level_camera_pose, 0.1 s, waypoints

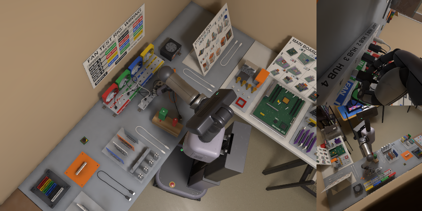R 38 1598 740, -69 51 51, -61 -4 -79, 5, tips 12 27 91, 15 50 93, 6 38 52, -9 37 46. Base. Camera 2443, 4 93 36, 100 -5 0
R509899435431551551439496421005t500500500i500500500m500500500r500500500 B500500500

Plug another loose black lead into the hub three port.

R509900435431551551439496421000t503518490i504480486m500500501r501500499
